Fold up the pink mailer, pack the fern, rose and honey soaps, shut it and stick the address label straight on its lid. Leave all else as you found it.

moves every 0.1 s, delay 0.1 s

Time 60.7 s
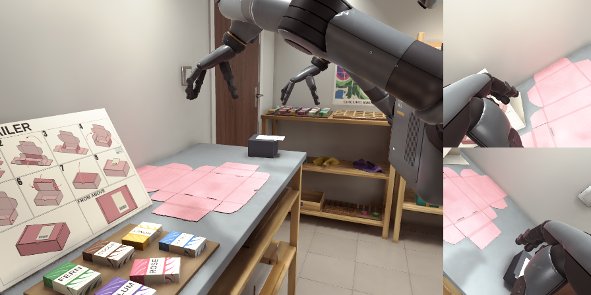C514 R572532563500600501402500522096t517487622i529606624m506607625r482607621e659546546 L493519485500600500598500479096t517513622i529394623m506393625r482393621e537483393

hold
R500497500 L500497500
R500490500e500491500 L500490500e500491500
R500483500e501483499 L500483500e500482500
R500481499e501480499 L501481499e500479499
R501485499e501484499 L501484499e500484499
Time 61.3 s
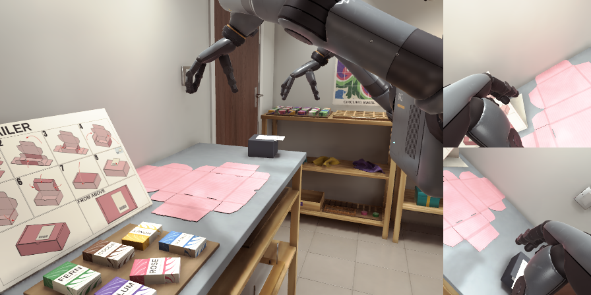C514 R571526563500600501402500522096t517487622i529606624m506607625r482607621e659540546 L493512485500600500598500478096t517513622i529394623m506393625r482393621e537476393

R500491500e500491500 L500491500e500491500
L499498500
hold
hold
R501499499
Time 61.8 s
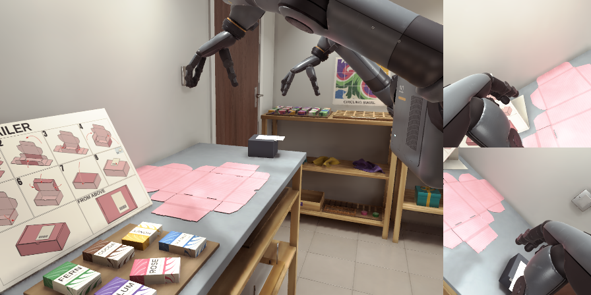C514 R571524563500600500402500522096t517487622i529606624m506607625r482607621e659538546 L493510485500600500598500478096t517513622i529394623m506393625r482393621e537474393

hold
B497500506
B490500519
R500500499 B481499537
R501498497 L502498497 B474499553
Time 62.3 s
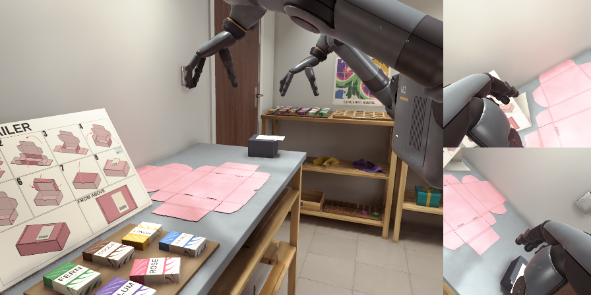C514 R568524559500600500401500517096t517487622i529606624m506607625r482607621e656538546 L493511478500600500599500484096t517513622i529394623m506393625r482393621e543474388

B469498562
L502499497 B466498566
R500500500 L501500499 B466498565
B468498559
B473499550
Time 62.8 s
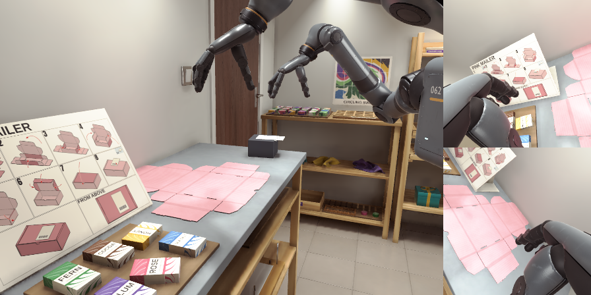C514 R556524537500600501400500492096t517487622i529606624m506607625r482607621e644537546 L504510439500600500600500508096t517513622i529394623m506393625r482393621e573474365

B481499536
R499500501 B490499520
R498501502 L497501502 B495500502
R498502502 L497502503 B492500484
B483500466
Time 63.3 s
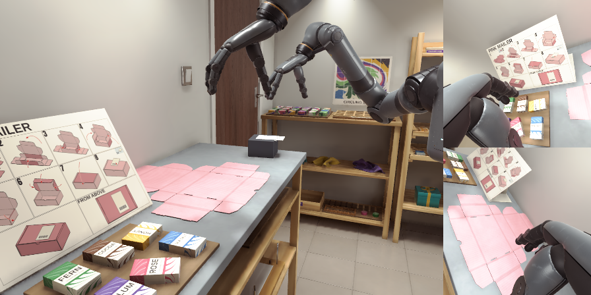C514 R555524532500600501401501486096t517487622i529606623m506607625r482607621e644537546 L509511432500600500599500514096t517513622i529394623m506393625r482393621e583474361

R506499503 L504497503 B474501451
L508495503 B467502439
L506497503 B463502433
B463502434
B465502438
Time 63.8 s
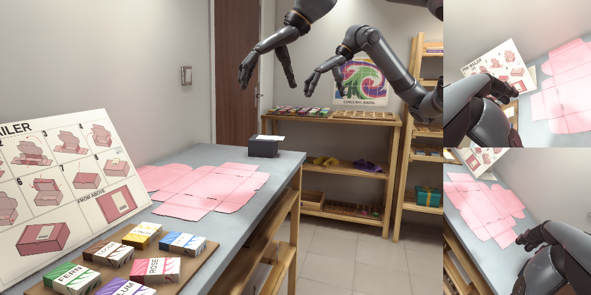C514 R601524554500600500400500508096t517487622i529606623m506607625r482607621e689538548 L534510467500600500600500492096t517513622i529394623m506393625r482393621e589474381

B471502447
B479501462
L498500498 B488500480
R495500499 B499500493
R493500498 L494502497 B514500488
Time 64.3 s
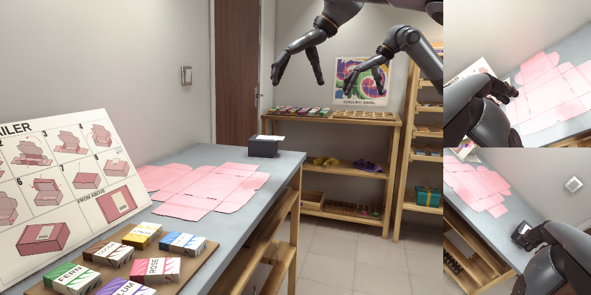C514 R628523561499600500402499521096t517487622i529606623m506607625r482607621e714538544 L550509483499600500598501479096t517513622i529394623m506393625r482393621e594474391

R494501499 B530500473
R497502502 B543499456
L497503506 B551498447
B554497444
B551497449
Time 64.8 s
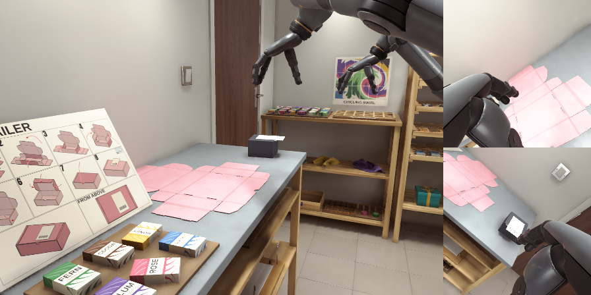C514 R627524576500600500407500536096t517487622i529606623m506607625r482607621e710538545 L537510511500600500593500464096t517513622i529394623m506393625r482393621e568474413

B543498458
B530499472
B515500487
R502498497 L503497495
hold
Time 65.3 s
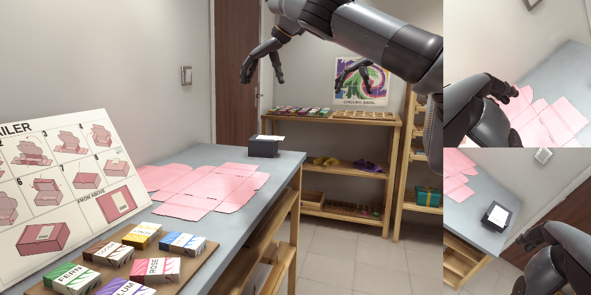C514 R628524585501600500411500545096t517487622i529606623m506607625r482607621e708538546 L533511529500600500589500455096t517513622i529394623m506393625r482393621e553474428

L502498497
hold
hold
hold
hold
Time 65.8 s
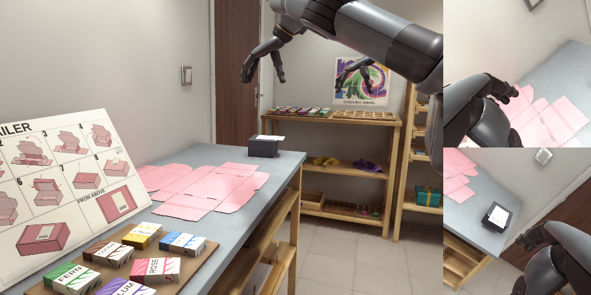C514 R628524585500600500411500545096t517487622i529606623m506607625r482607621e708538546 L533510528500600500590500455096t517513622i529394623m506393625r482393621e554474428

hold
hold
hold
L500501501
L502501502502499498500
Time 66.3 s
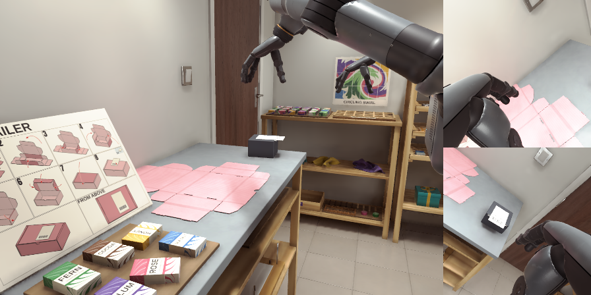C514 R628524584500600500411500545096t517487622i529606623m506607625r482607621e708538546 L533510528500600500590500455096t517513622i529394623m506393625r482393621e554474428

L506502505505499496500
L509503508507498494500
L512504511509497491500e498503499
L516505514512496488500e497503498
L519504516514494485500e495506497
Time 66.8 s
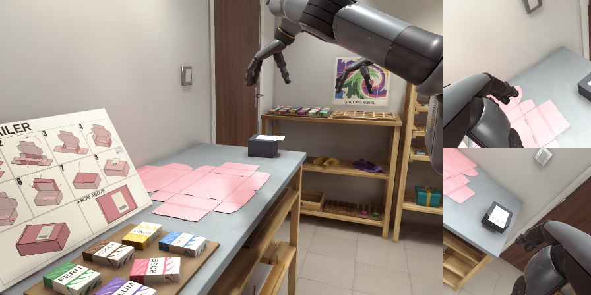C514 R628524584500600500411500545096t517487622i529606623m506607625r482607621e708538546 L540512534514598515591493459096t517513622i529394623m506393625r482393621e552476428

L522502518516492481500e494509498
L525500519518491477500e494509497
L527497520519489474500e493510496
L528493520519487470500e492512495
L528489519518486466500e492513496
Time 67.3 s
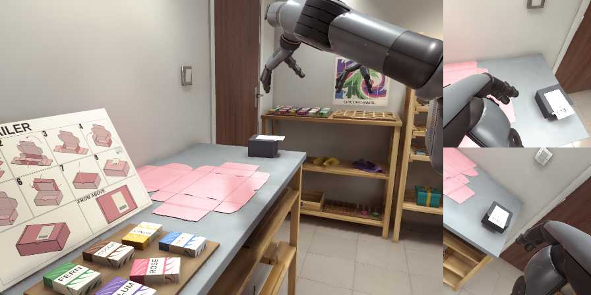C514 R628524584500600501411500545096t517487622i529606623m506607625r482607621e708538546 L555510546548572551588463470096t517513622i529394623m506393625r482393621e549481426

L526484518518484462500e492514496
L522479517517482457500e492515495
L517476514516481453500e492516494
L510473511514480449500e492517493
L503472508512480445500e492518493
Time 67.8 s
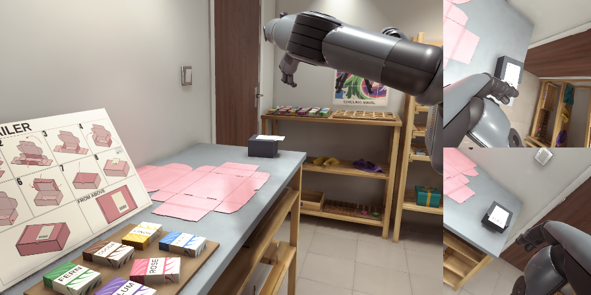C514 R628524584500600500411500545096t517487622i529606623m506607625r482607621e708538546 L566496556555503583541412475096t517513622i529394623m506393625r482393621e545489423

L495472506510480442500e492518493
L486474503509480438500e492519491
L476476500508480435500e493520492
L465480497508480432500
L452485493510480429500
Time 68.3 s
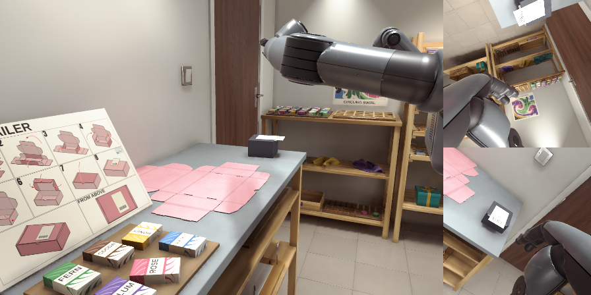C514 R628524584500600500411500545096t517487622i529606623m506607625r482607621e708538546 L550480557478458588437437455096t517513622i529394623m506393625r482393621e541499419

L436491488513478427500
L423499482516475429500
L416509475517473436500
L411520467517471443500e498529492
L412530460516469451500e499526493
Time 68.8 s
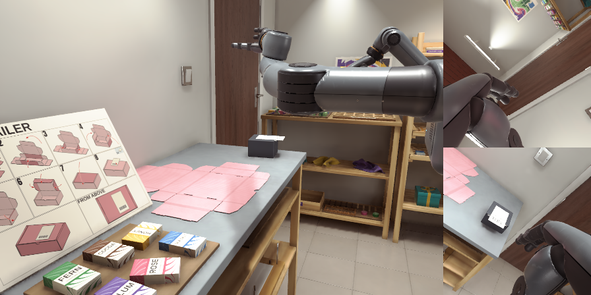C514 R628524584500600500411500545096t517487622i529606623m506607625r482607621e708538546 L503486543415511552456541420096t517513622i529394623m506393625r482393621e538514414

L416540452514467456500e501528493
L424550446511466460500e502527494
L434558441509466463500
L446562439507467466500
L459564439504468468500
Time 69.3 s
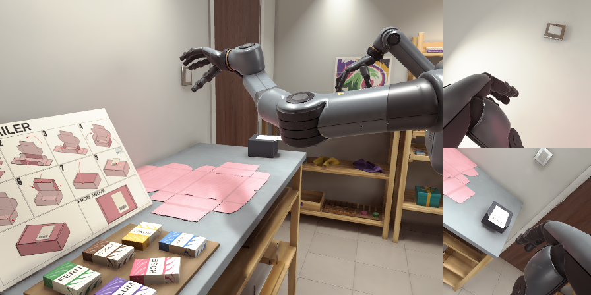C514 R628524584500600500411500545096t517487622i529606623m506607625r482607621e708538546 L470515514423563510538558427096t517513622i529394623m506393625r482393621e539528410

L471564441502470470500
L483561445501473472500
L492557448500475474500
L499551453499478477500
L504545458498480480500
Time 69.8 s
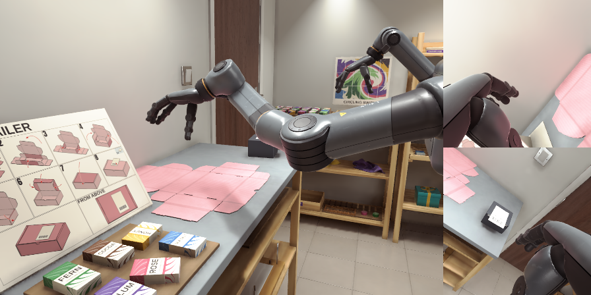C514 R628524584500600500411500545096t517487622i529606623m506607625r482607621e708538546 L463551481472594482591521465096t517513622i529394623m506393625r482393621e541538406

L507538464497483482500
L508532470497486484500
L508525476498488487500
L508518481498491490500
L506513486498494493500
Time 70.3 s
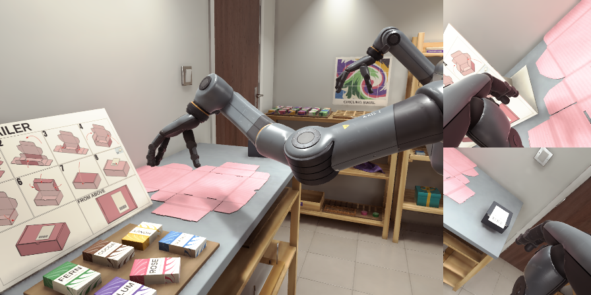C514 R628524584500600500411500545096t517487622i529606623m506607625r482607621e708538546 L468566468500597476599496486096t517513622i529394623m506393625r482393621e543543405

L503507493499497496500
L502503497
hold
L500500500
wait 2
R499501501
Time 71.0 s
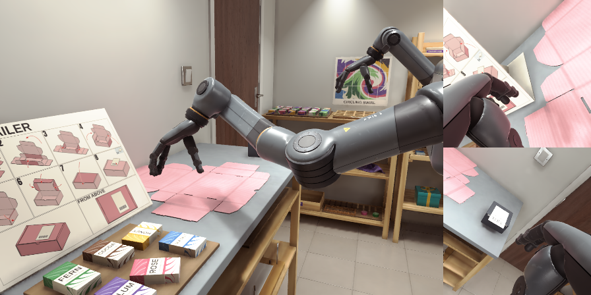C514 R628524584500600501411500545096t517487622i529606623m506607625r482607621e708538546 L469568466504597475599493489096t517513622i529394623m506393625r482393621e543543404

R497502503499500501500
R494505506498500502500e494506502
R490509510497500503500e488511504 L500500500500499500500
R485513514495500504500e485514505
R480517516494500505500e481515506
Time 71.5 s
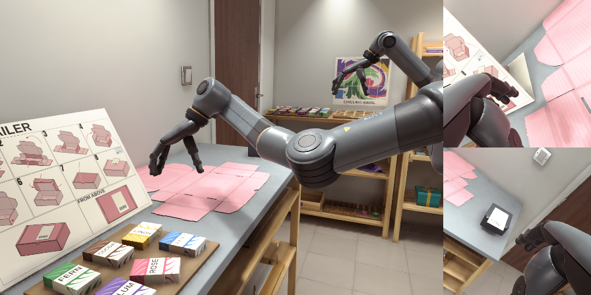C514 R623527589496600495411498545096t517487622i529606623m506607625r482607621e704541548 L469568466504597475599493490096t517513622i529394623m506393625r482393621e544543405

R474521517494499505500e477517506
R466524516494498505500e472518507
R458527514494498505500e466519508
R450530511494497504500e461518508
R442531506495495503500e456515507
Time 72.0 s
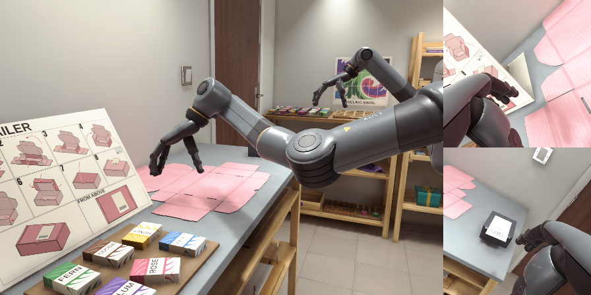C514 R603541597487598482409496542096t517487622i529606623m506607625r482607621e687551553 L469568466504597475599493490096t517513622i529394623m506393625r482393621e544543405

R435531500497494501500e452512507
R430529493499493500500e449508506
R426526486501491499500e447504504
R424522479503490498500e445499502
R425518474506490497500e446495499
